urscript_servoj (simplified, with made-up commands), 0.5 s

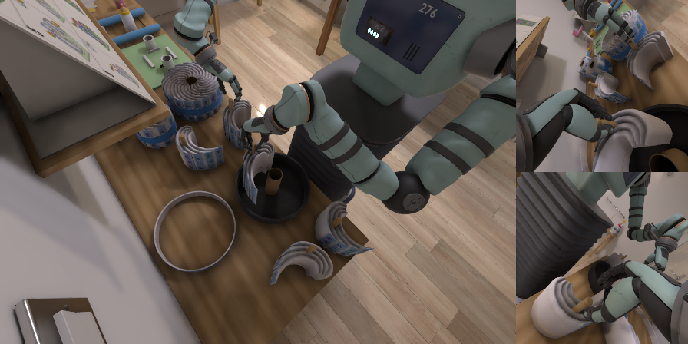R joints 30 79 -46 105 147 -76 -68, 339 -285 888, -7 16 -98, -20 96 18, 44, tips 13 11 105, 20 68 105, 5 68 105. L joints 47 13 -47 105 62 -102 38, 417 -67 919, 12 13 -98, -48 88 6, 5, tips 12 -30 104, 20 -46 105, 5 -48 105. Torso joints 284. Base. Camera 651 187 1424, -34 -33 -88, -78 63 6
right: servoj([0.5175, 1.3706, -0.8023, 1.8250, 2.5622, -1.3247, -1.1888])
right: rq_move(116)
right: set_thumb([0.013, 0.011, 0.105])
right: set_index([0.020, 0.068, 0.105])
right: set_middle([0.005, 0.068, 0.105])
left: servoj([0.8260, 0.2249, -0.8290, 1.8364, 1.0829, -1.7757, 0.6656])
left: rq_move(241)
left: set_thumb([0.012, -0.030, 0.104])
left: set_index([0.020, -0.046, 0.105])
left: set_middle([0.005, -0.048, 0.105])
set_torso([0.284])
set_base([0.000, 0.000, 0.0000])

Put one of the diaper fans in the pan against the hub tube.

right: rq_move(130)
right: set_thumb([0.013, 0.013, 0.105])
right: set_index([0.020, 0.065, 0.105])
right: set_middle([0.005, 0.065, 0.105])
left: servoj([0.7450, 0.2398, -0.8861, 1.7024, 0.9257, -1.5198, 0.4959])
left: rq_move(255)
left: set_thumb([0.013, -0.038, 0.102])
left: set_index([0.019, -0.042, 0.104])
left: set_middle([0.005, -0.041, 0.102])
set_base([0.000, 0.000, -0.0001])
